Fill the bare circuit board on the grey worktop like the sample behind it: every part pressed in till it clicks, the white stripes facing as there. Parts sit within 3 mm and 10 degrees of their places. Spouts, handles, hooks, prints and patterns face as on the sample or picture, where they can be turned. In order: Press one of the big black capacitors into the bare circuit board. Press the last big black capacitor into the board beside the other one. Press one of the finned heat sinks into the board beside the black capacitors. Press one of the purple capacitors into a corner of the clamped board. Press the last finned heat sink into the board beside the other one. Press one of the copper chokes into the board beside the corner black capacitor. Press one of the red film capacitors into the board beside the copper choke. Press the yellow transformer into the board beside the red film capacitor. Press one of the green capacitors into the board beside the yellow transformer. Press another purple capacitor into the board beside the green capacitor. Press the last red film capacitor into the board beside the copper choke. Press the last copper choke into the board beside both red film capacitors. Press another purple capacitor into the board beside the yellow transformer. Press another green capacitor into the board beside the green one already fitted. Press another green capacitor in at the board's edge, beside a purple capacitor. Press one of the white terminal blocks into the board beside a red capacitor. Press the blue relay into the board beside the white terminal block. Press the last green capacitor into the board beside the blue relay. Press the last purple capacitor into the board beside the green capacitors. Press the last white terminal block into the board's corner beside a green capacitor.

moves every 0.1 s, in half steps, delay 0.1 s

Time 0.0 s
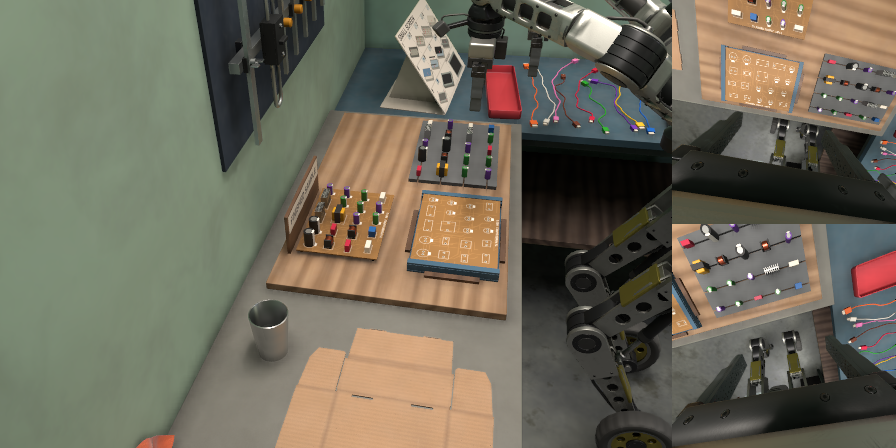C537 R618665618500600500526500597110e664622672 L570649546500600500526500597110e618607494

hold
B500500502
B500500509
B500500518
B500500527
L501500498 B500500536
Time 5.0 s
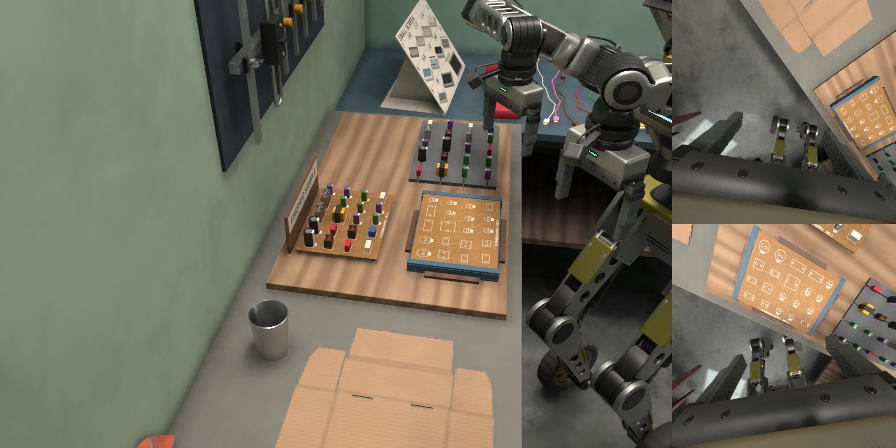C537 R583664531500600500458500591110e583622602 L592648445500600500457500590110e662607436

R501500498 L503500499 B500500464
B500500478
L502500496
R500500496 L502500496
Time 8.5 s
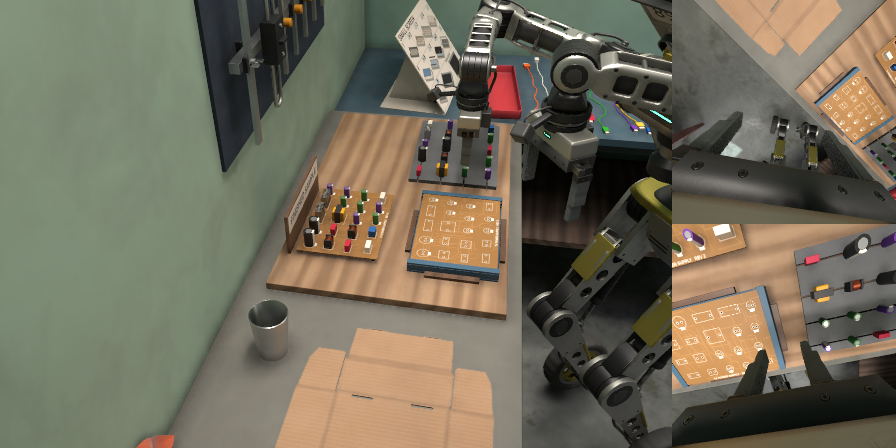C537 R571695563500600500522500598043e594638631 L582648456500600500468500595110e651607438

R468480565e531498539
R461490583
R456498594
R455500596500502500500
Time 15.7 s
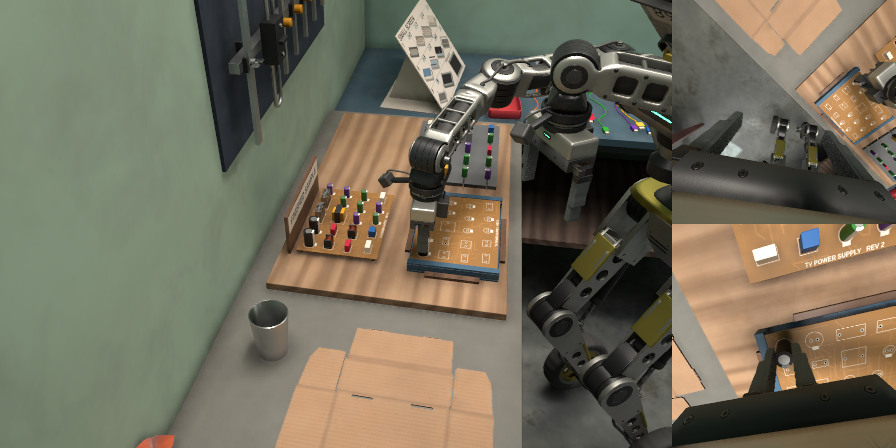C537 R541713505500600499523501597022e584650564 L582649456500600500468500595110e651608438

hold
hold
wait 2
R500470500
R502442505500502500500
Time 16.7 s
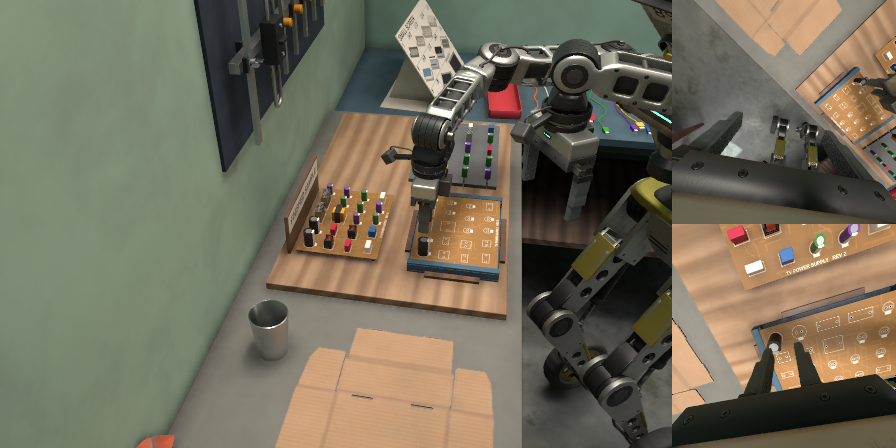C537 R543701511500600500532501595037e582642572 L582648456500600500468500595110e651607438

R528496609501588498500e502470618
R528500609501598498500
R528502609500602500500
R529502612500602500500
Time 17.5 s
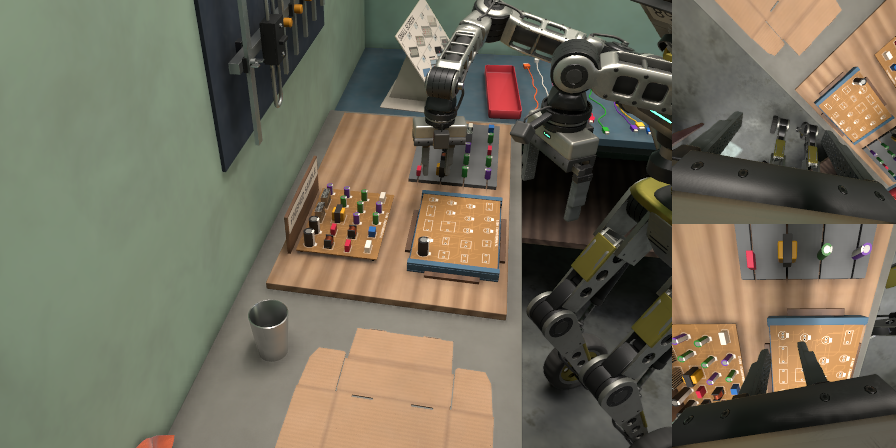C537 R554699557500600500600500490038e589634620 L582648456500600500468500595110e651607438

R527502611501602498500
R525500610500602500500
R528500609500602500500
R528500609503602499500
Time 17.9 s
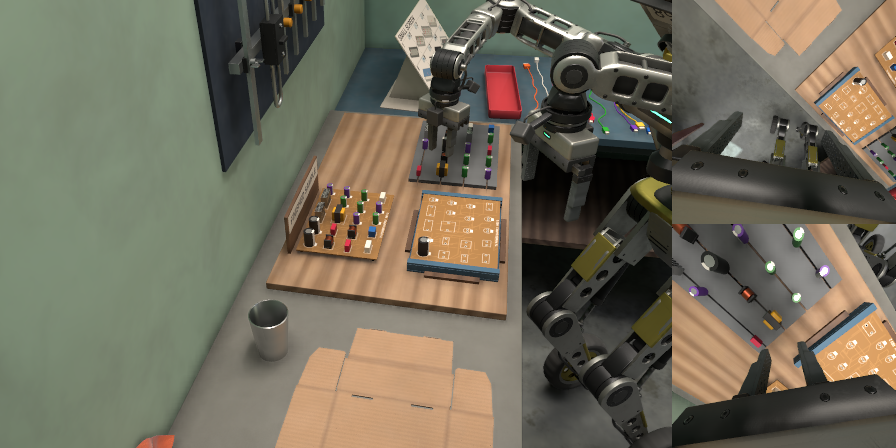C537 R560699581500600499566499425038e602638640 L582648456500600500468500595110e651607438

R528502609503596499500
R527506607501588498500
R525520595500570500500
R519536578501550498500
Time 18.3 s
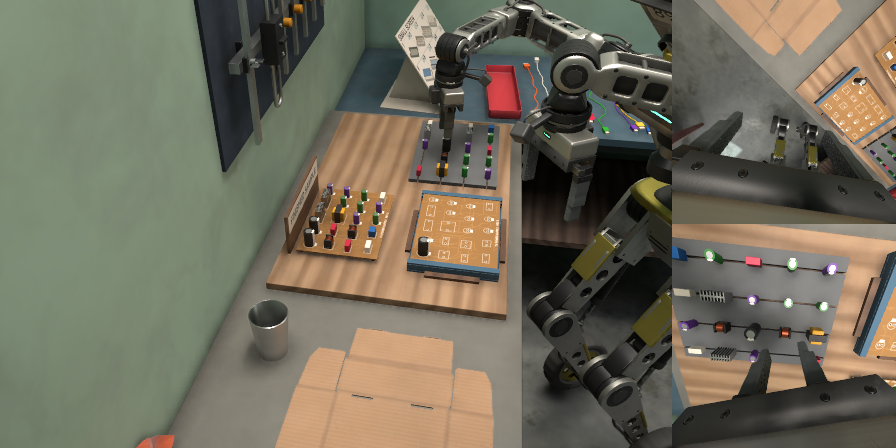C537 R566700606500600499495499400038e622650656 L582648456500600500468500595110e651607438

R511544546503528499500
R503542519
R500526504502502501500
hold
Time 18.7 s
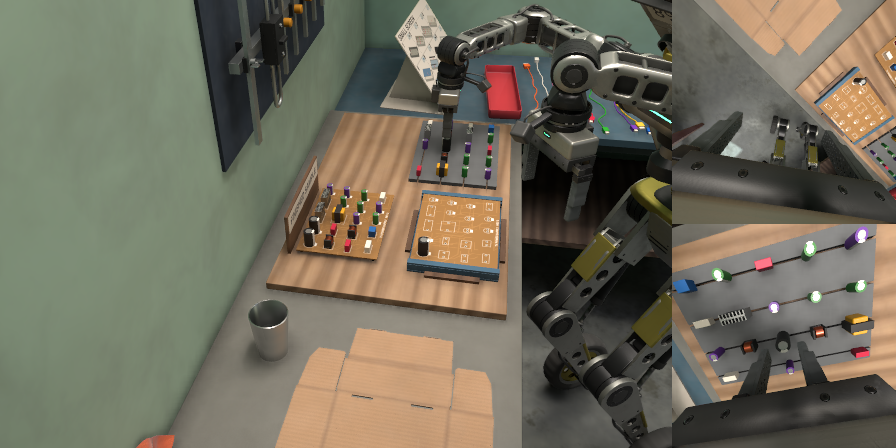C537 R568708615500600500478500402038e626654658 L582648456500600500468500595110e651607438

hold
hold
R500518500
R500534500
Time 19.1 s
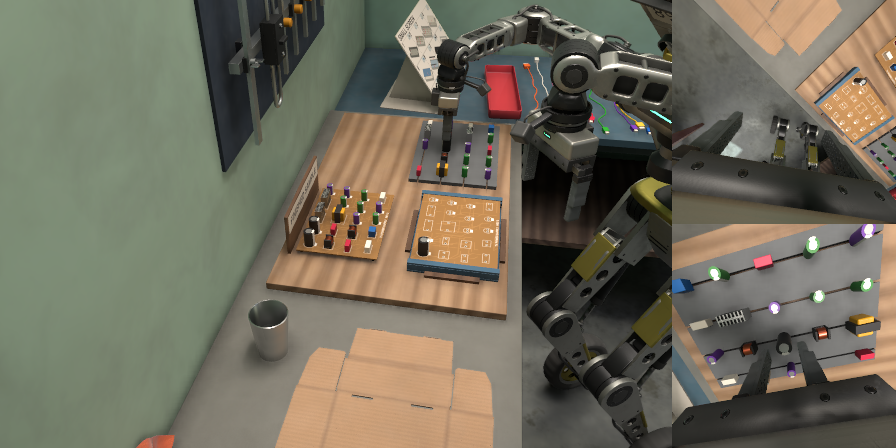C537 R568709615500600500477500403038e626654658 L582648456500600500468500595110e651607438

R500534500
R500524500
hold
R500504500
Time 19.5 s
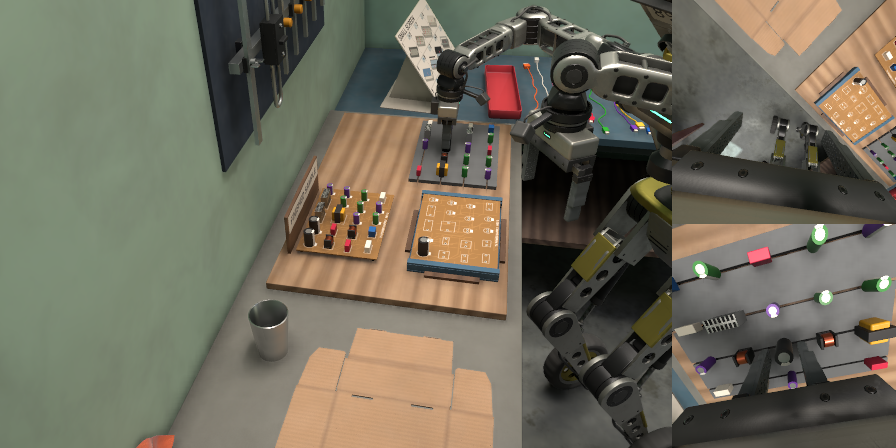C537 R569716615500600500478500403038e626654658 L582648456500600500468500595110e651607438

hold
R500500500500500500462
hold
hold
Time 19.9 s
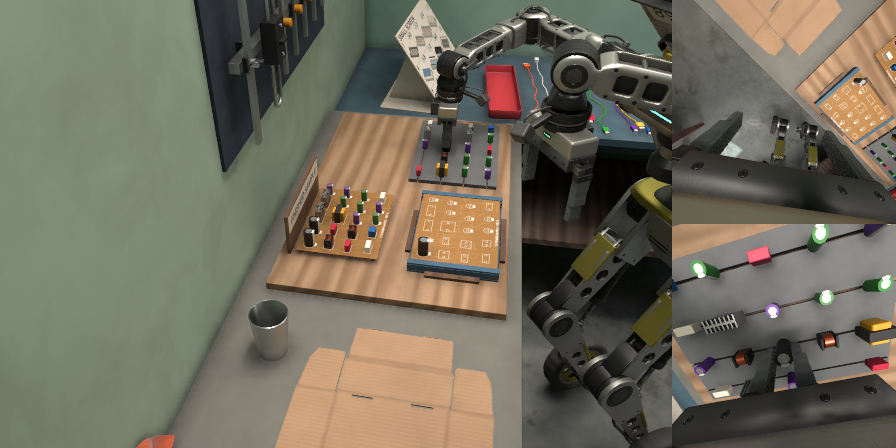C537 R569716615500600500478500403022e626654658 L582648456500600500468500595110e651607438

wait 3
R499474497
R499448493500498500500
R494442474500488500500
R488450451500474500500
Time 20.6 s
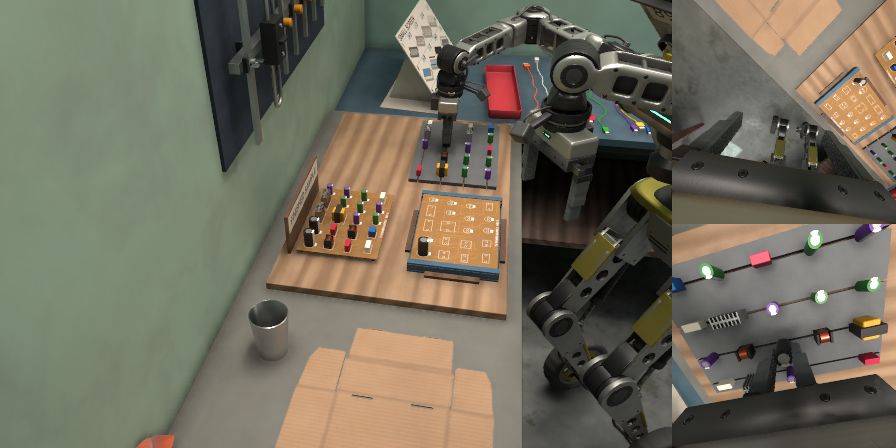C537 R568711614500600500478500402022e626654658 L582648456500600500468500595110e651607438

R481468427500454500500
R477486410498434499500
R476498403498420499500
R476500403500410500500e430460445
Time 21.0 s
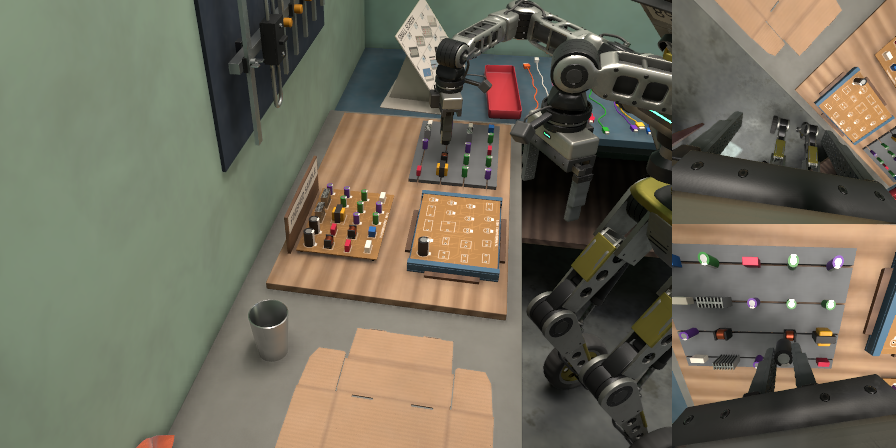C537 R565703600500600500510500400022e615647652 L582648456500600500468500595110e651607439

R477500406500406500500e434462440
R477498406500406500500
R477500406498406499500
R476500403497404501500
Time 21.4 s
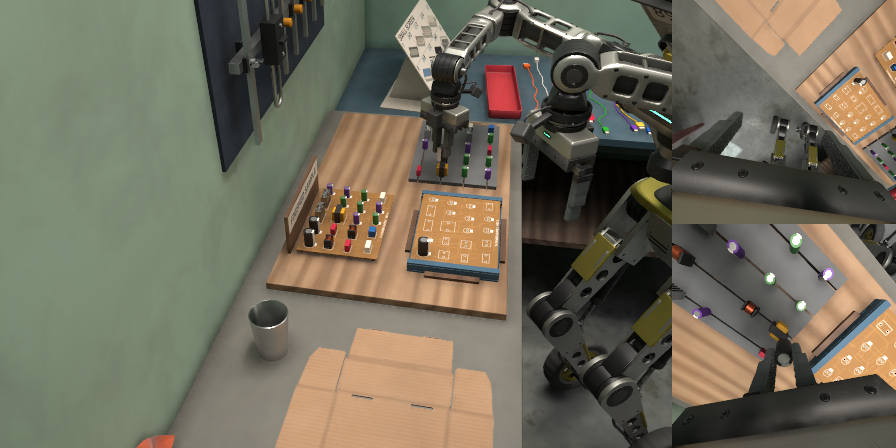C537 R560703580500600501570500428022e600640639 L582648456500600500468500595110e651607438

R476500403499404502500
R475500405500404500500e452492417
R477500406500404500500e460492416
R477500406497404501500
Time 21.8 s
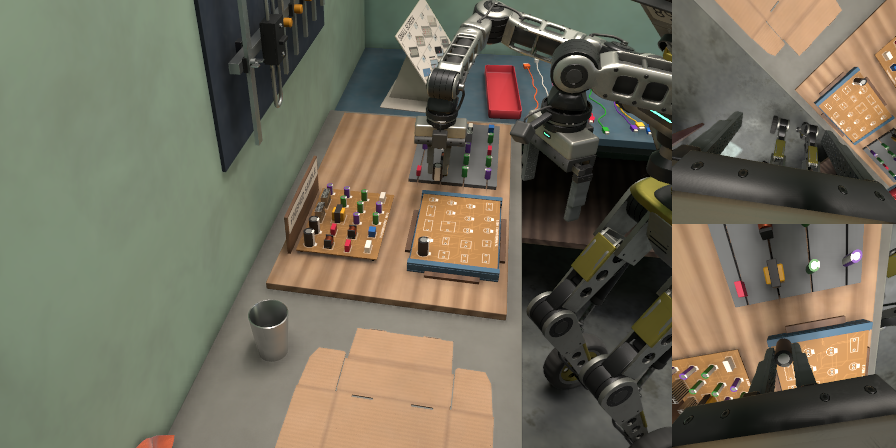C537 R555703559500600500600500491022e589638622 L582648456500600500468500595110e651607438

R478500404497406501500
R475500405500406500500
R476500403500404500500
R477502406499406502500
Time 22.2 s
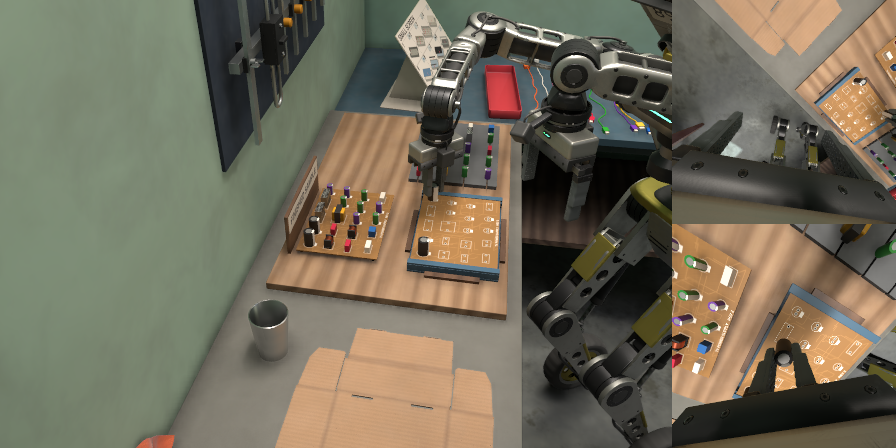C537 R550703539500600500583500556022e582639603 L582648456500600500468500595110e651607438

R479510411499418502500
R481520421499432502500
R486530446500452500500
R491532475500470500500
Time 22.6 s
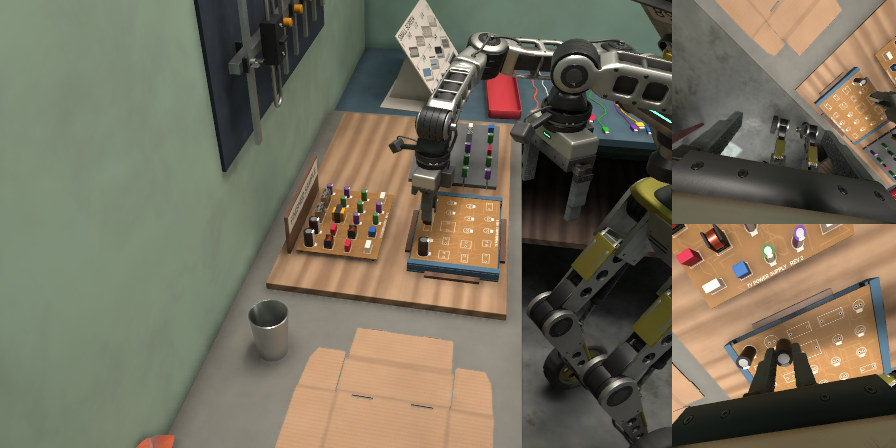C537 R545706520500600500536500593022e580644583 L582648456500600500468500595110e651607438

R497522492499486502500
hold
hold
hold
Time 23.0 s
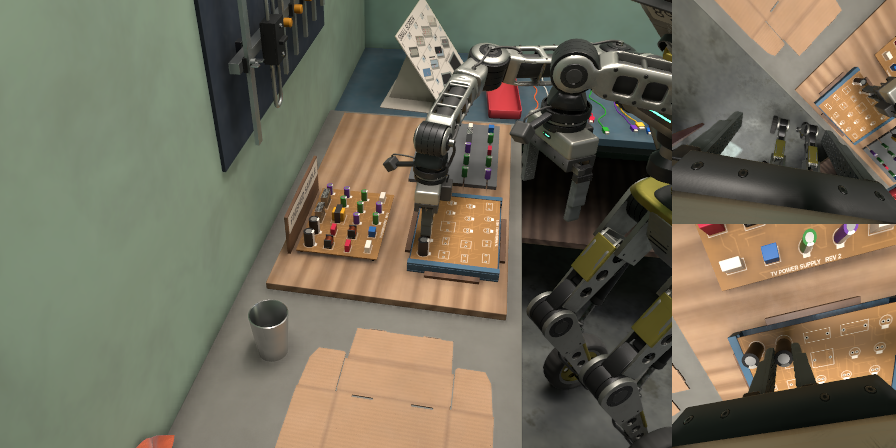C537 R544710516500600500523500597022e580647578 L582648456500600500468500595110e651607438

R500504500
R500510500
R500518500
R500522500
R500528500
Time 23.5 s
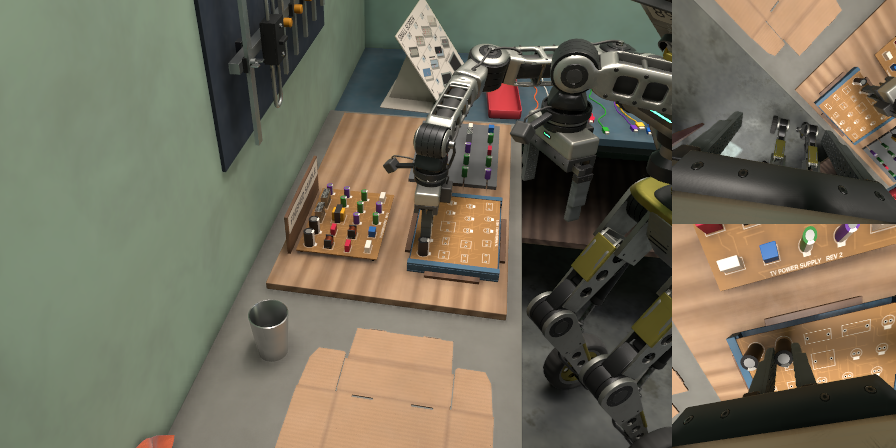C537 R544711516500600500523500597022e580648578 L583648456500600500468500595110e651607438

R499534502
R499534502
hold
hold
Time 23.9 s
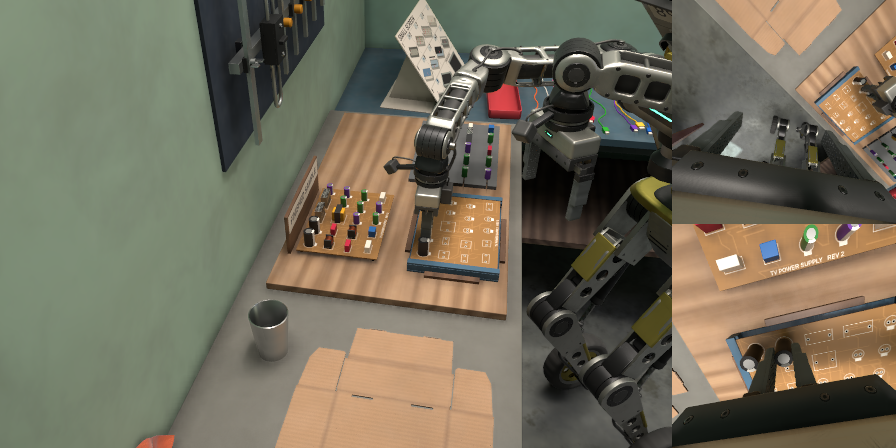C537 R544712516499600499523501597022e580648578 L583648456499600500468500595110e651607438

R499534502
R499538502
hold
R499540502
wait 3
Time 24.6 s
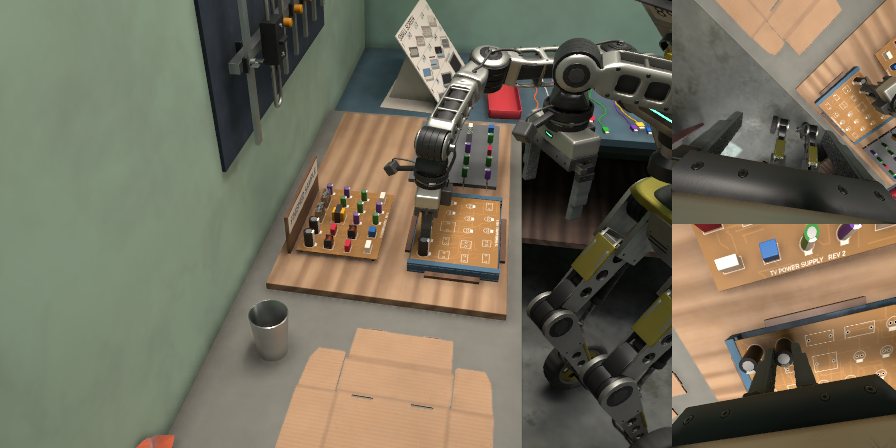C537 R544713516499600500523501597022e580649578 L583648456499600500468500595110e651607438

R499518502
R499506502
R499502502
R499502502501500498510
R499502502501500498507
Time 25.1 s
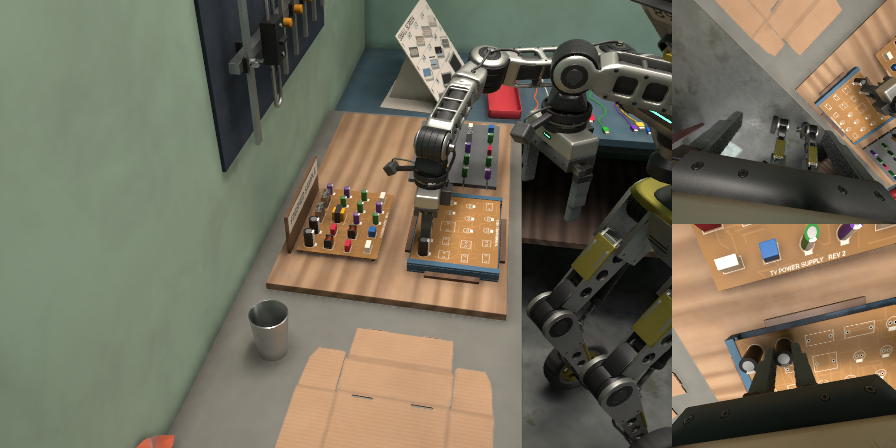C537 R544713516499600500523501597022e580648578 L582648456500600500468500595110e651608438

hold
hold
hold
hold
R500472500
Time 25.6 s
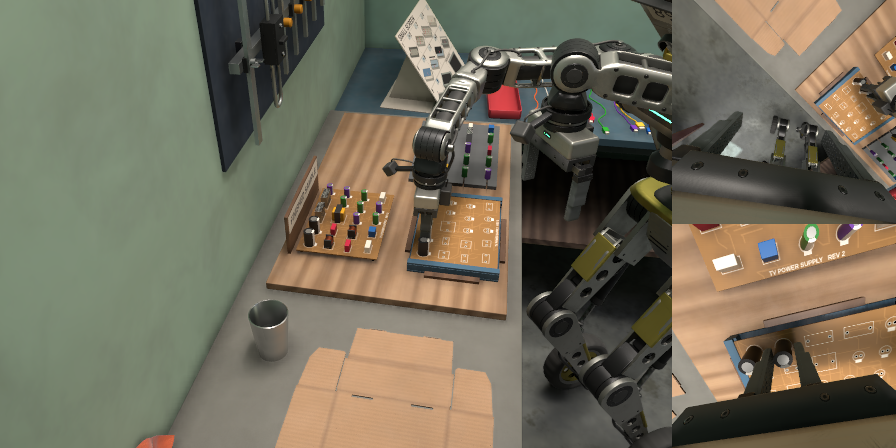C537 R544713517500600500523500597029e580649578 L582648456500600500468500595110e651607439

R501446503e504462506
R503434523e503458529
R507446551500500500522
R508466579
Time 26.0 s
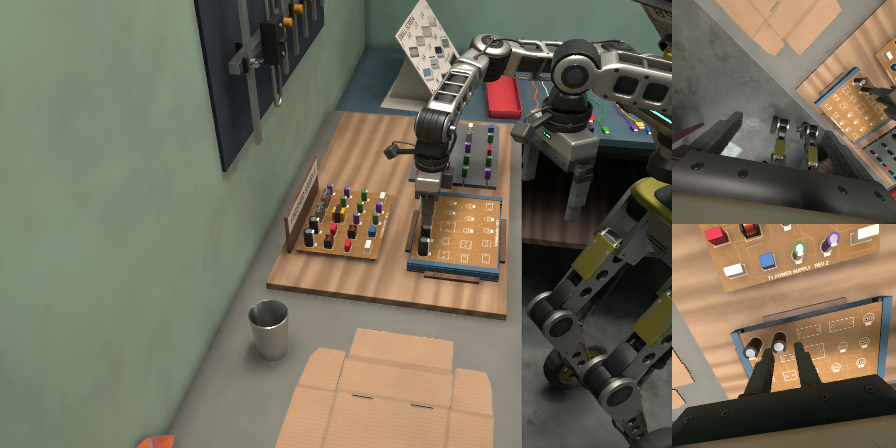C537 R545703520500600500523500597030e581643581 L582648455500600500468500595110e651607438

R511484598
R513496608
R514500610
R513502608
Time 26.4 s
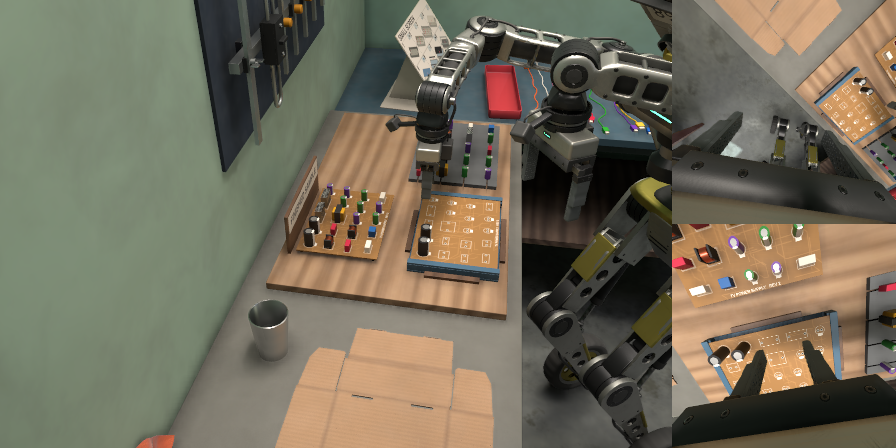C537 R547699540500600500523501597051e582640601 L582648456500600500468500595110e651607439

R513500608
R513500608e538500590
R513500609e544502586
R513502608e548508581
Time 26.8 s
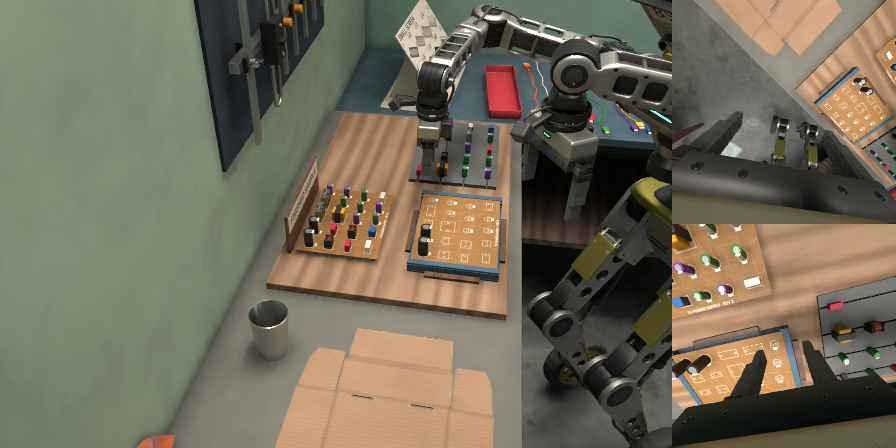C537 R550699563500600499523501597051e588640622 L582648456500600500468500595110e651607438

R513502608
R513500608
R513500608
R513500609
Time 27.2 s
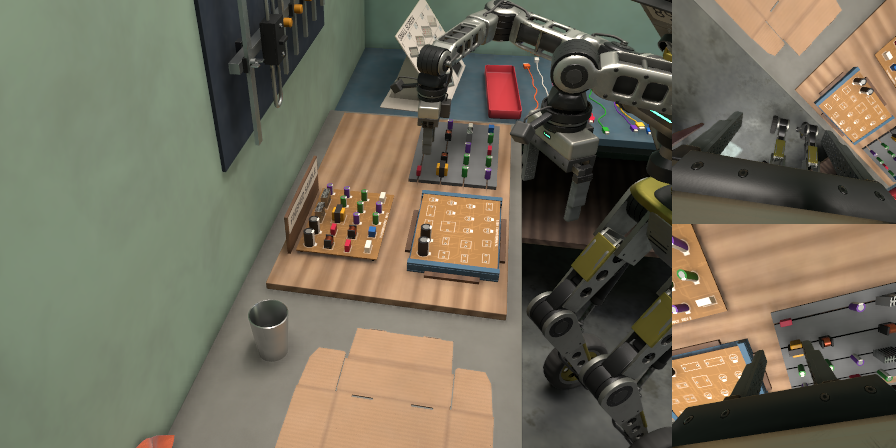C537 R553699586500600499523501597051e600643639 L582648456500600500468500595110e651607438

R513500609
R513500608
R513500608
R513502608
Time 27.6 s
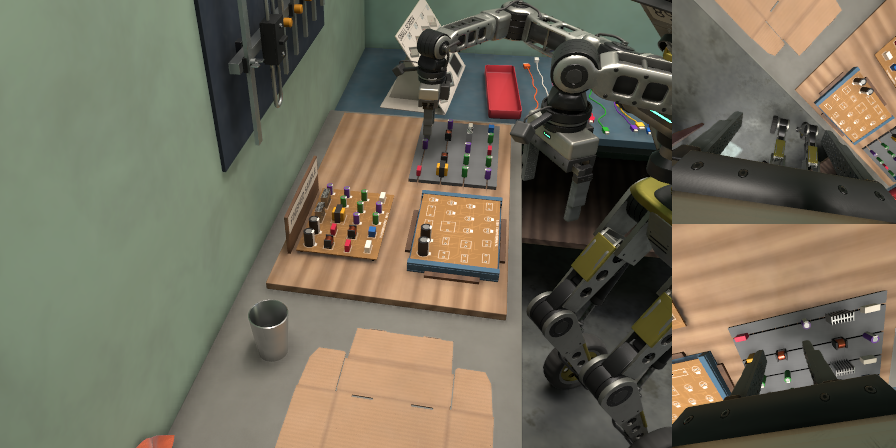C537 R556699609500600499523501597051e613648650 L582648456500600500468500595110e651607438

R512508605
R511526587
R508544564
R505548535
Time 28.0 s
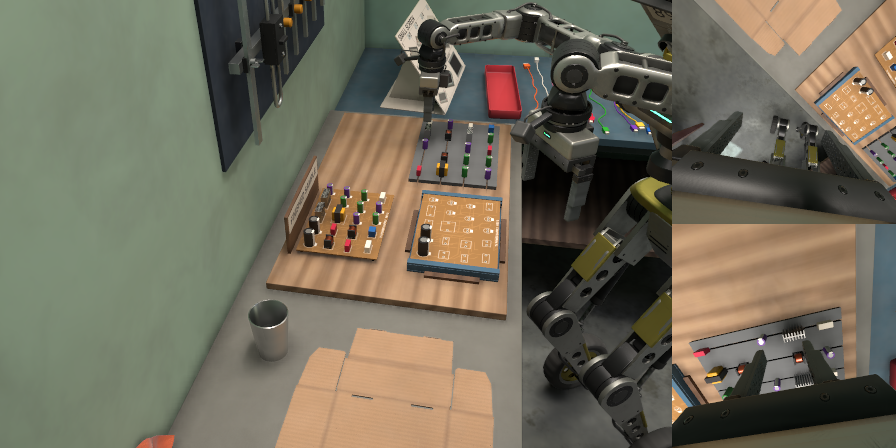C537 R558703630500600499523501597051e624652657 L582648456500600500468500595110e651607438

R501542513
R500526500
hold
hold
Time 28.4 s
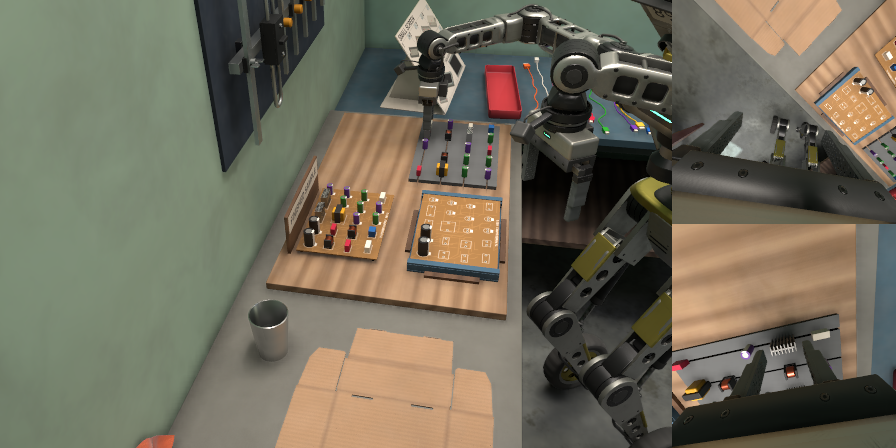C537 R558710633500600500523500597051e626654658 L582648456500600500468500595110e651607438

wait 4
R498500499
hold
hold
hold
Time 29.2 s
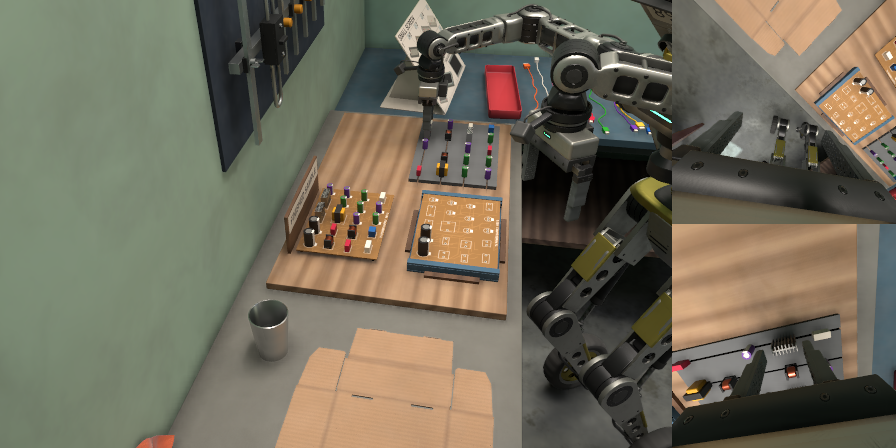C537 R558710632500600500523500597051e626653658 L582648456500600500468500595110e651607438

R500516500
R503532499
R503534499
R500524500
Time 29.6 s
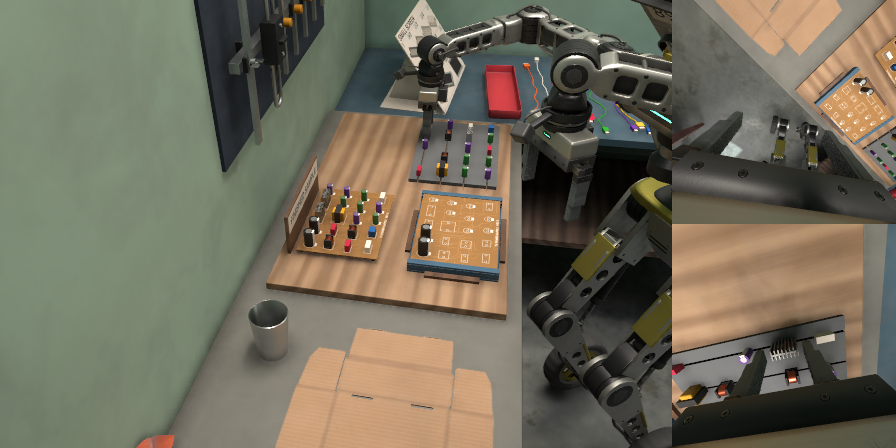C537 R558714632500600500523500597051e626654658 L582648456500600500468500595110e651607438

R500512500
R500504500
hold
R500500500500498500460
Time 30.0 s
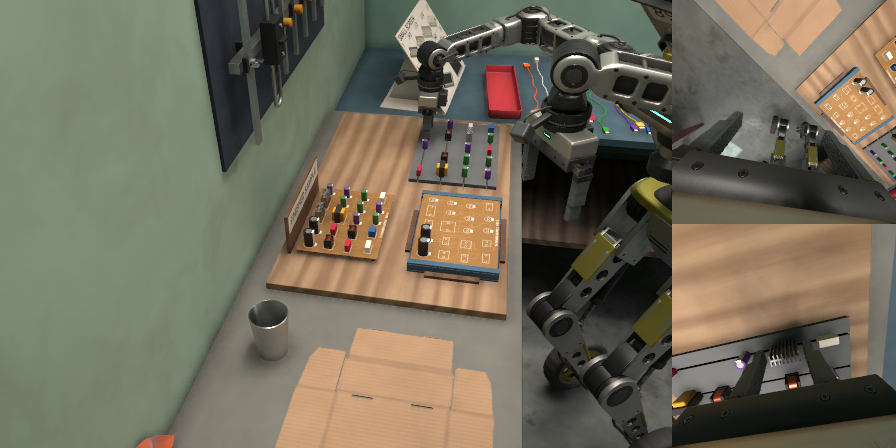C537 R558717632500600500523500597051e626654657 L582648456500600500468500595110e651607438

R500500500500498500460
R500500500500500500460
R500500500500500500490
R500500500500500500490
R500500500500500500490
hold
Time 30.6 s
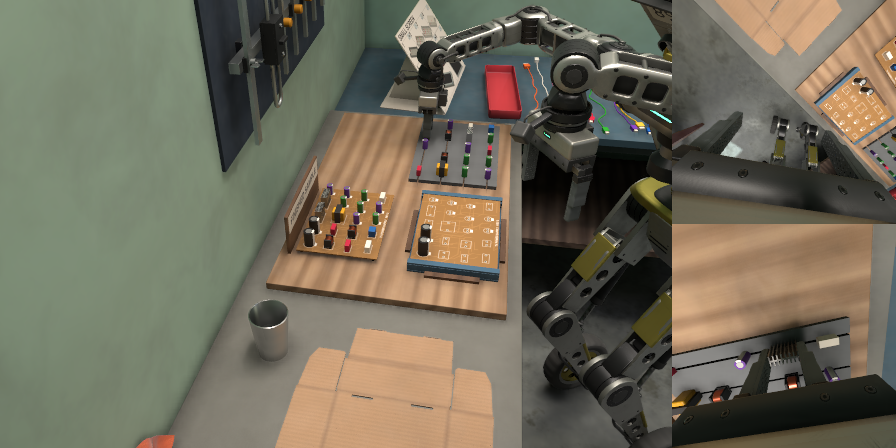C537 R558717632500600500522500598036e625654658 L582648456500600500468500595110e651607438

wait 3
R500470500
R499442493
R497434471
R494446443
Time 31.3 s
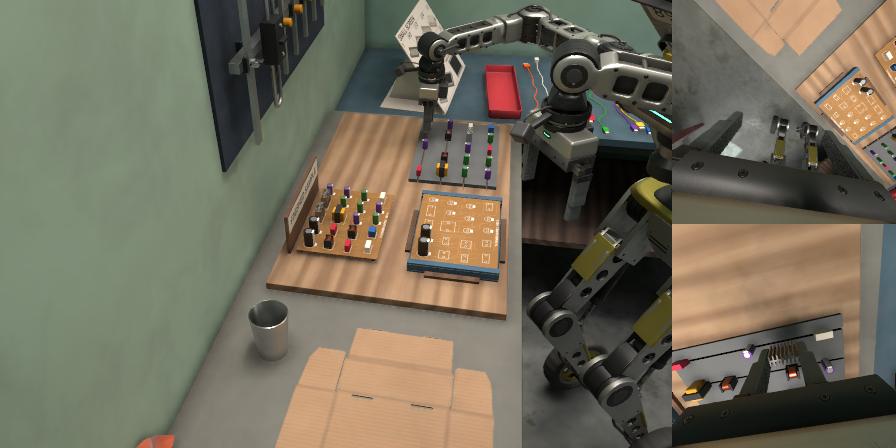C537 R558709631500600500522500597036e626654658 L582648456500600500468500595110e651607438

R489468413
R488488395e445474470 Le500500500
R487498386
R486498388
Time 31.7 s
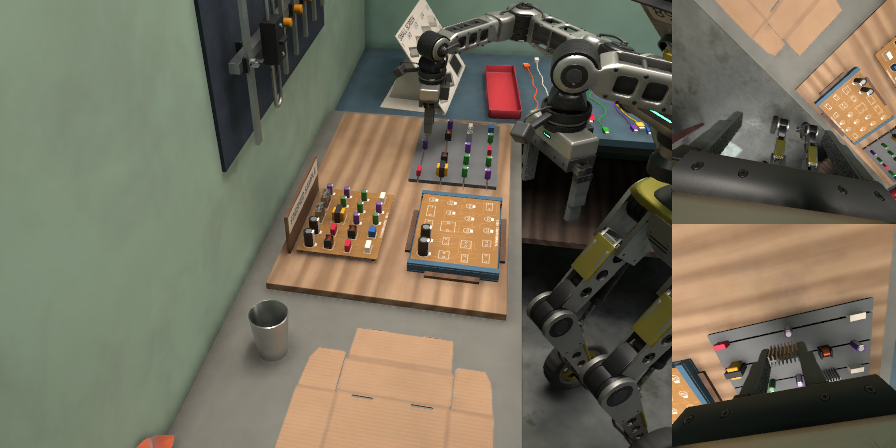C537 R556703612500600500522500598036e617650653 L582648456500600500468500595110e651607438

R489502387
R487500386
R487498386
R487500386
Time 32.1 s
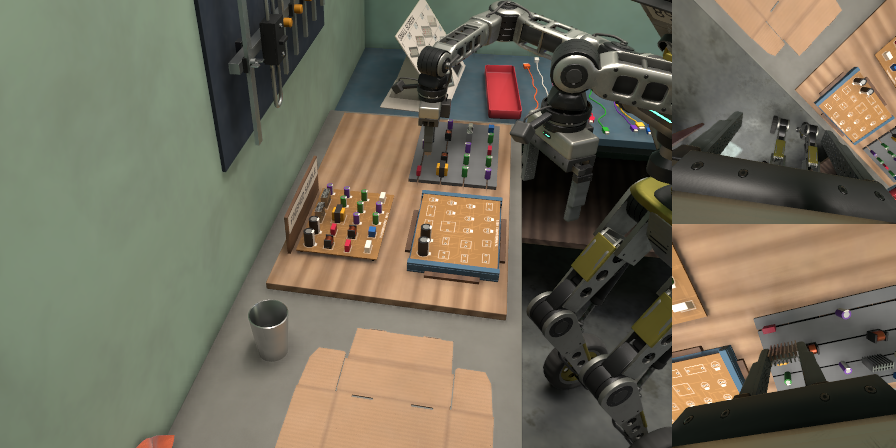C537 R553703588500600500522500598036e604645643 L582648456500600500468500595110e651607439

R487500386e441482423
R486500388e447482419
R486500388e450488412
R487500386e456492408
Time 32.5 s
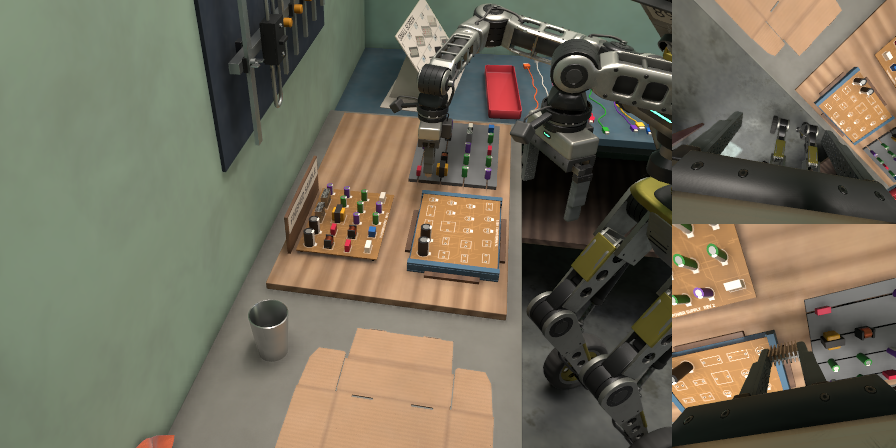C537 R551703564500600500522500598036e591642627 L582648456500600500468500595110e651607438

R487500386e462494404
R488502389
R488512395
R489524408
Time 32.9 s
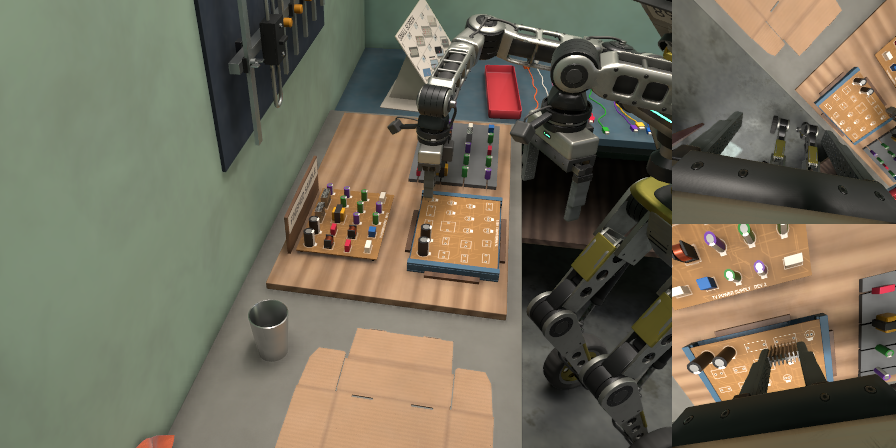C537 R548704540500600500522500598036e582641606 L582648456500600500468500595110e651607438

R493534440
R497538471
R499526493
hold
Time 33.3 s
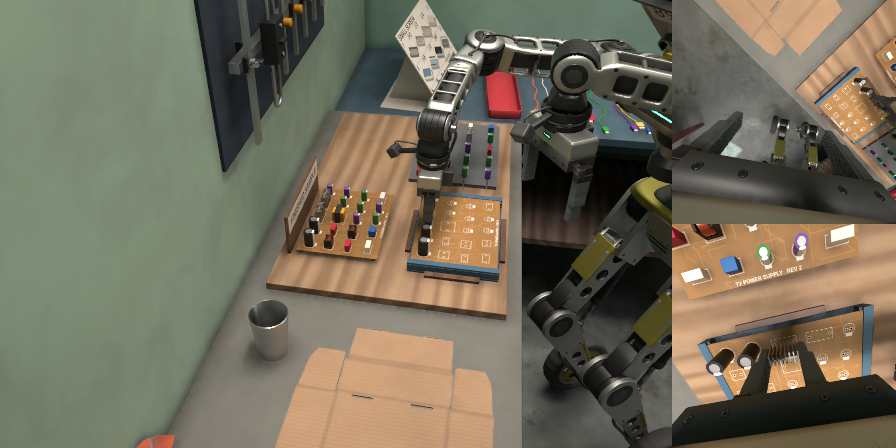C537 R547711529500600500522500598036e580644592 L582648456500600500468500595110e651607438

hold
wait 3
R500504500
R500512500
R500518500
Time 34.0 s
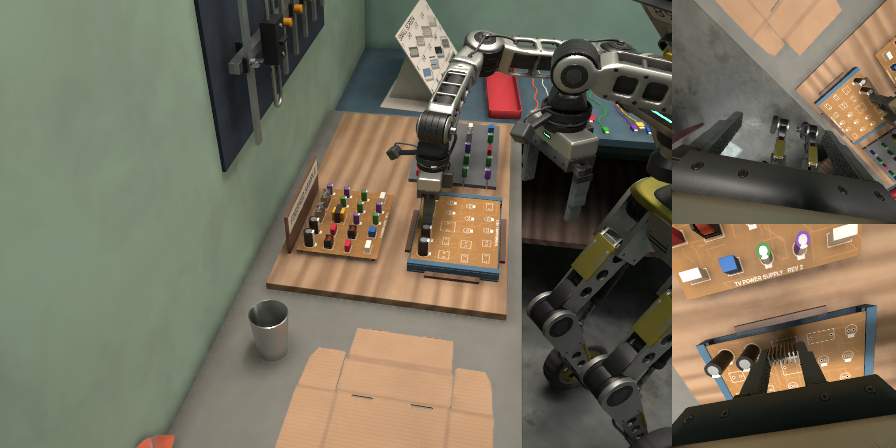C537 R547711529500600500522500598036e580645592 L582648456500600500468500595110e651607438

R500520500
R500520500
R500526500
R500528500
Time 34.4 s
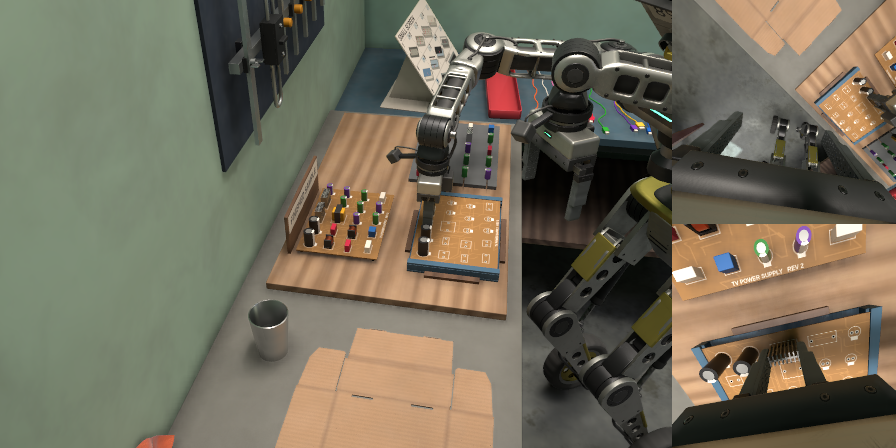C537 R547713529500600500522500597036e580646592 L583648456500600500468500595110e651607438

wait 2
R500532500
R500536500
R500538500
R500540500
hold
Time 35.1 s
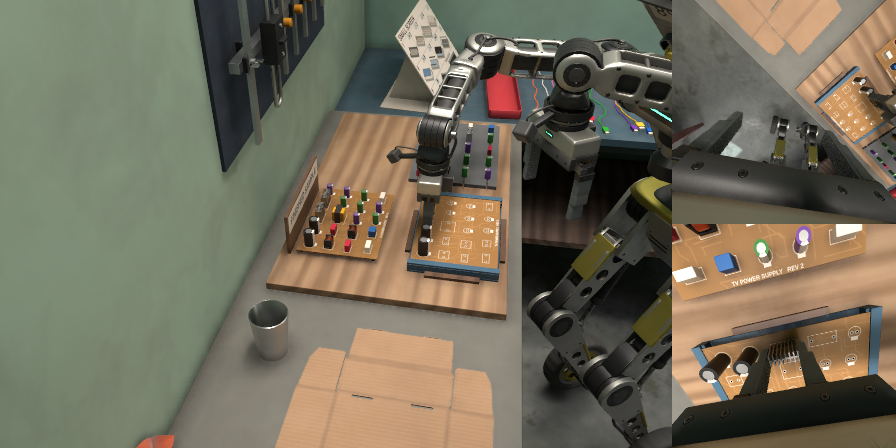C537 R547713529499600500522500597036e580647592 L583648456499600500468500595110e651607438

R500542500
hold
hold
R500544500
R500546500
R500548500
hold
R500548500
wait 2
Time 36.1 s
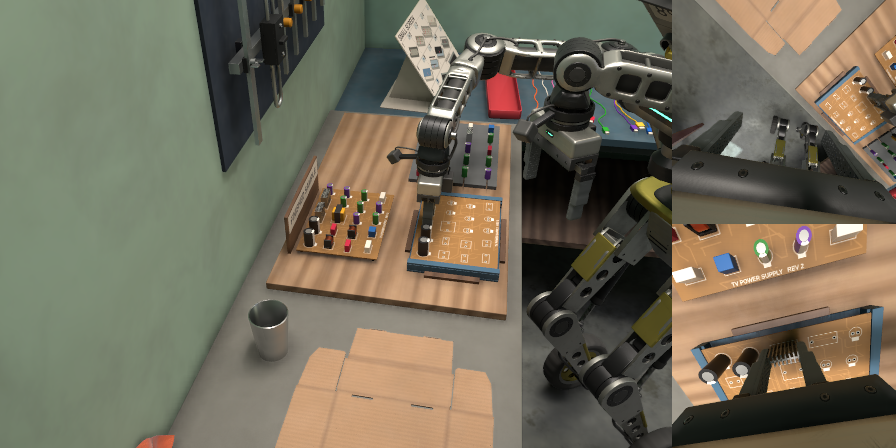C537 R547714529499600500522500597036e580647592 L583648456499600500468500595110e651607438

hold
R501548498
R501552498
R501552498
R501552498
hold
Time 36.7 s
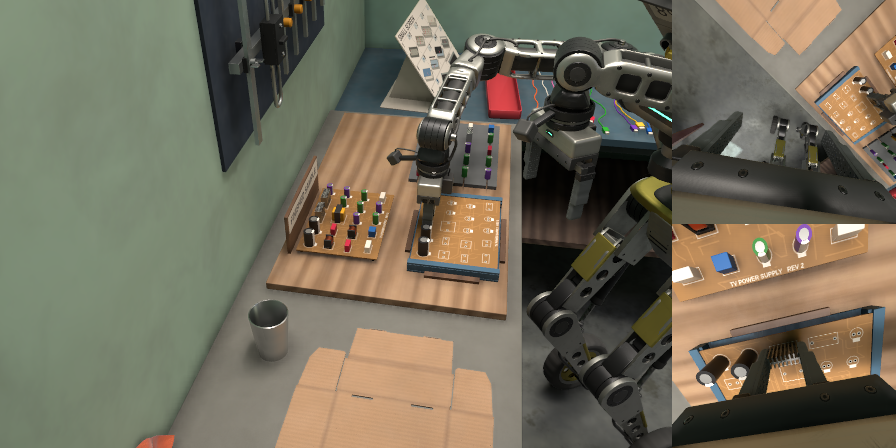C537 R547715529499600500522500597037e580647592 L583648456499600500468500595110e651607438

hold
hold
R501524498
R501506498
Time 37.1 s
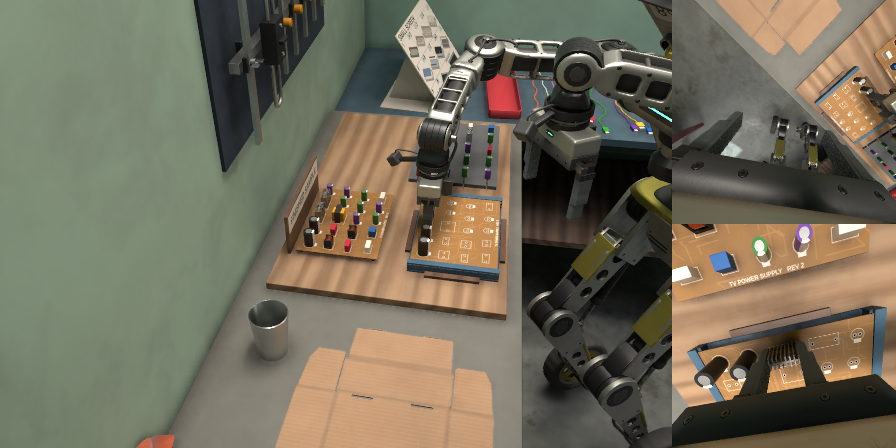C537 R547715529499600500522500597036e580648592 L583648456499600500468500595110e651607438

R501502498
R501502498499500497510
R501502498499500497507
hold
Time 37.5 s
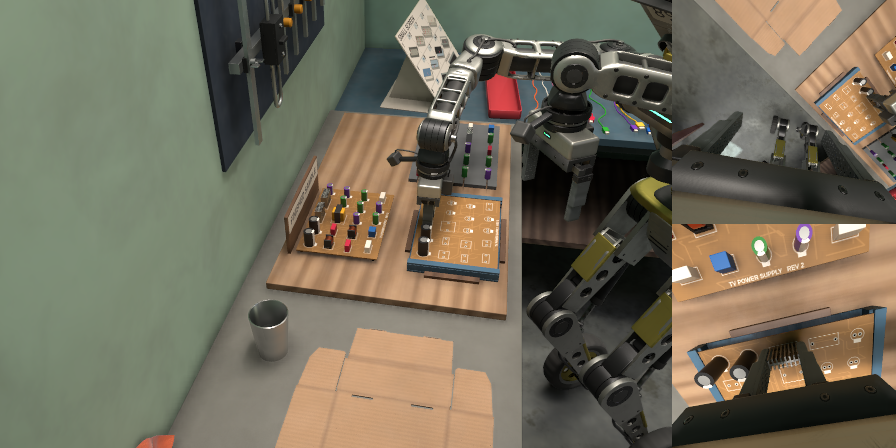C537 R547715529499600500523500597036e580647592 L582648456500600500468500595110e651607438

hold
hold
hold
hold
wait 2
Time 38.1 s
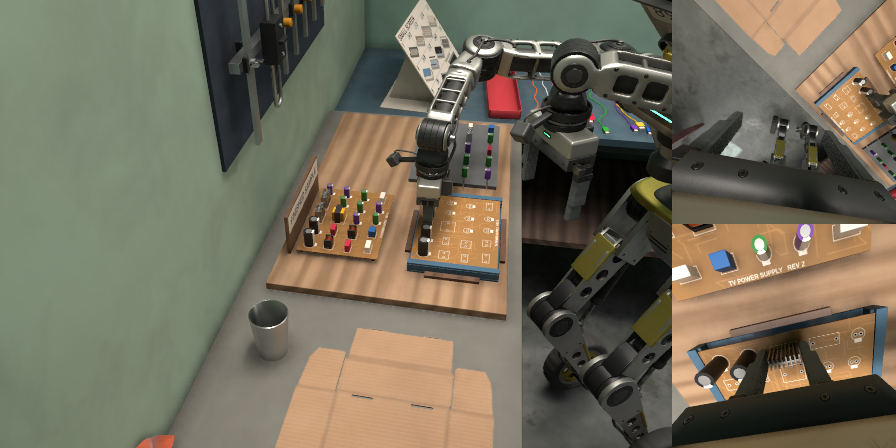C537 R547715529500600500522500597043e580647592 L582648456500600500468500595110e651607438

hold
R500502500
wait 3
R500474500
R502448501
R506436507500508500500e506460511
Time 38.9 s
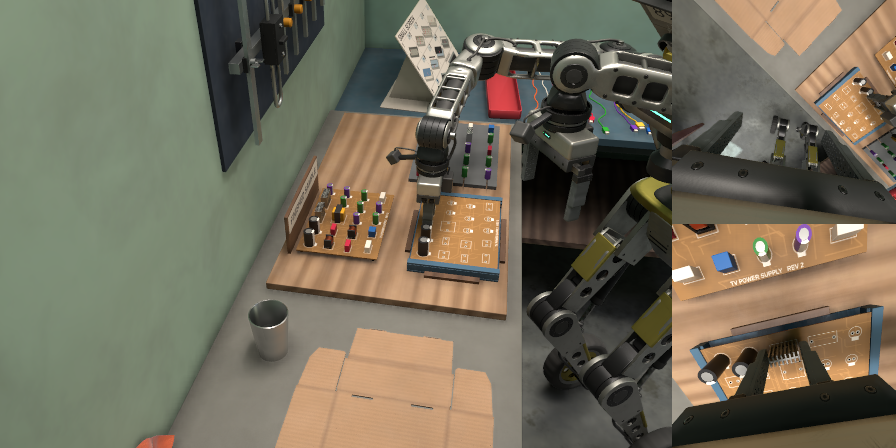C537 R547712529500600500522500597043e580647592 L582648456500600500468500595110e651607438

R515444517500518500486
R524458530500536500500
R533474540500554500500
R539488547500574500500
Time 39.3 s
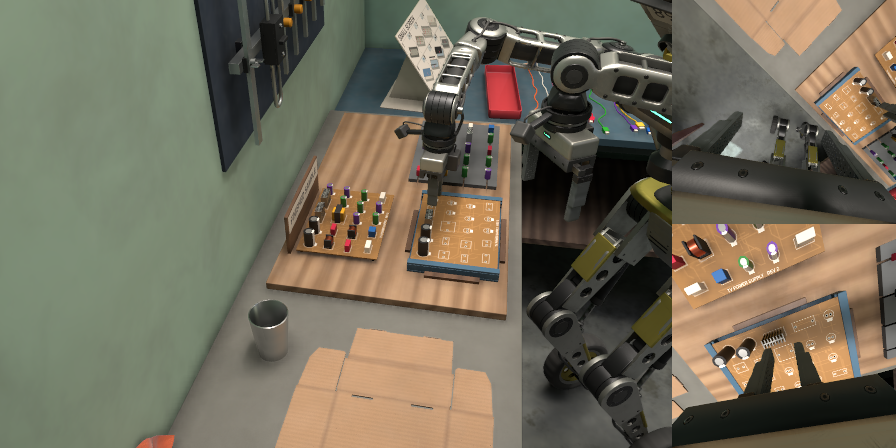C537 R551701533500600500540500591029e581639597 L582648456500600500468500595110e651607439

R540496549500588500500
R540500549501596498500
R541500548501598498500
R541500548501598498500e521486552
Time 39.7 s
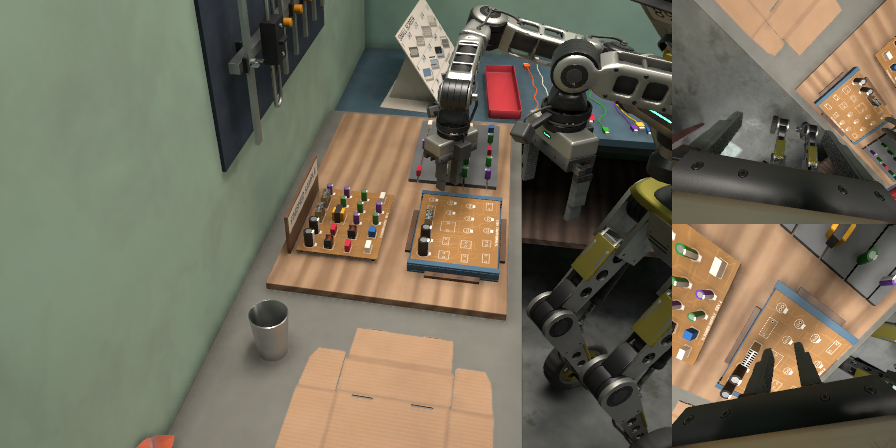C537 R559700544500600500587500549029e584637609 L582648456500600500468500595110e651607439

R541500548500598500500e524486551
R541500548500598500500e526490552
R540502549500598500500e528498553
R540500549501598498500e530496552
